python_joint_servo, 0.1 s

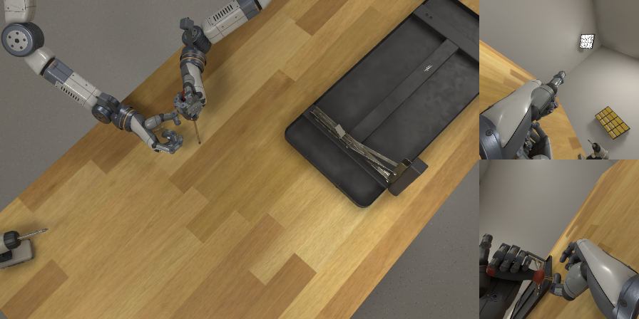R joints 50 13 -92 61 -133 -28 -74, 484 157 110, -14 99 6, 99 15 -7, 14, tips 17 27 106, 17 68 107, 7 43 74, -10 41 66, -22 39 59. L joints 42 62 -84 121 123 60 20, 486 135 219, 71 -71 3, -70 -70 -11, 0, tips 65 -95 80, 22 -40 69, 5 -38 72, -12 -39 73, -29 -47 77. Torso joints 689. Camera 956 315 1205, -33 -2 -94, 4 100 -3
right.servo_j([0.879, 0.234, -1.608, 1.061, -2.314, -0.490, -1.292])
right.gripper.move(0.014)
right.move_thumb(0.017, 0.027, 0.106)
right.move_index(0.017, 0.068, 0.107)
right.move_middle(0.007, 0.043, 0.074)
right.move_ring(-0.010, 0.041, 0.066)
right.move_little(-0.022, 0.039, 0.059)
left.servo_j([0.728, 1.075, -1.461, 2.109, 2.153, 1.054, 0.355])
left.gripper.move(0.000)
left.move_thumb(0.065, -0.095, 0.080)
left.move_index(0.022, -0.040, 0.069)
left.move_middle(0.005, -0.038, 0.072)
left.move_ring(-0.012, -0.039, 0.073)
left.move_little(-0.029, -0.047, 0.077)
torso.move(0.689)

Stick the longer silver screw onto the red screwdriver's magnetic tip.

right.servo_j([0.884, 0.234, -1.615, 1.059, -2.318, -0.493, -1.288])
right.gripper.move(0.015)
right.move_thumb(0.017, 0.026, 0.106)
right.move_little(-0.021, 0.039, 0.059)
left.servo_j([0.729, 1.076, -1.461, 2.112, 2.156, 1.053, 0.352])
left.move_thumb(0.064, -0.096, 0.080)
left.move_index(0.022, -0.041, 0.065)
left.move_middle(0.005, -0.040, 0.067)
left.move_ring(-0.012, -0.039, 0.069)
left.move_little(-0.029, -0.047, 0.075)
